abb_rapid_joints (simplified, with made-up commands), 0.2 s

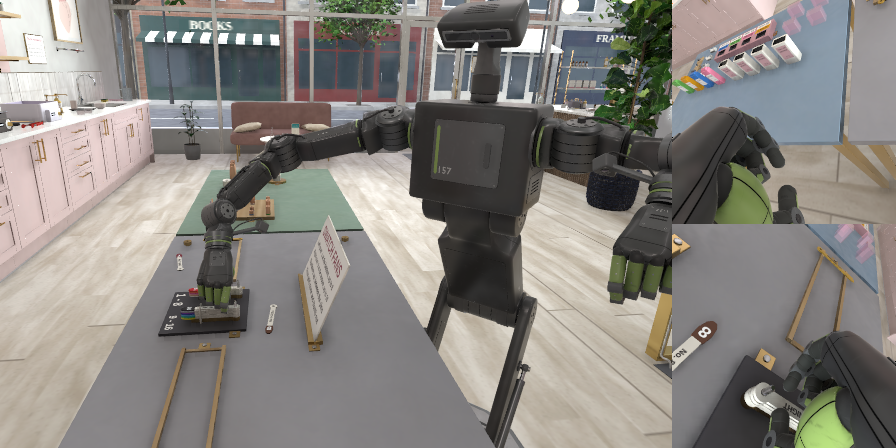R joints 59 63 -80 75 110 -40 -50, 519 -367 36, 1 0 -100, 71 70 0, 8, tips 18 31 107, 17 64 108, 6 43 74, -10 41 65, -21 39 60. L joints 78 89 -69 119 81 -63 22, 429 370 267, 1 0 -100, -98 20 -1, 8, tips 17 -30 107, 18 -64 108, 7 -43 74, -10 -40 66, -22 -39 60. Torso joints 461. Base. Camera 1119 382 561, -76 -56 -32, -60 80 2
T_ROB_R: MoveAbsJ [58.9,62.6,-79.7,74.9,109.9,-40.2,-49.6], v10, fine, tool0;
T_ROB_R: g_MoveTo 8.1;
T_ROB_R: Set_thumb [17.8,30.5,106.6];
T_ROB_R: Set_index [17.5,64.3,108.3];
T_ROB_R: Set_middle [6.1,43.0,74.1];
T_ROB_R: Set_ring [-10.1,41.2,64.7];
T_ROB_R: Set_little [-21.5,38.9,59.8];
T_ROB_L: MoveAbsJ [78.2,88.8,-69.5,119.4,80.6,-62.6,21.9], v10, fine, tool0;
T_ROB_L: g_MoveTo 8.5;
T_ROB_L: Set_thumb [17.2,-30.0,106.5];
T_ROB_L: Set_index [17.6,-63.7,108.0];
T_ROB_L: Set_middle [6.7,-43.2,73.5];
T_ROB_L: Set_ring [-10.1,-40.3,66.2];
T_ROB_L: Set_little [-21.6,-39.1,59.8];
Set_torso [461.1];
Set_base [0.0,0.0,0.0];

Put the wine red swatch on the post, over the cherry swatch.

T_ROB_R: MoveAbsJ [59.6,63.2,-79.6,75.8,109.4,-40.9,-48.7], v50, fine, tool0;
T_ROB_R: g_MoveTo 8.5;
T_ROB_R: Set_thumb [17.8,30.6,106.6];
T_ROB_R: Set_index [17.4,63.4,108.3];
T_ROB_R: Set_middle [6.0,43.2,74.4];
T_ROB_R: Set_ring [-10.1,40.5,64.9];
T_ROB_R: Set_little [-20.6,38.9,59.2];
T_ROB_L: g_MoveTo 8.4;
T_ROB_L: Set_thumb [17.2,-30.1,106.7];
T_ROB_L: Set_index [17.5,-63.6,107.9];
T_ROB_L: Set_middle [6.6,-43.6,73.2];
T_ROB_L: Set_ring [-10.1,-40.4,66.2];
T_ROB_L: Set_little [-21.0,-39.6,59.3];
Set_base [0.0,-0.1,0.0];
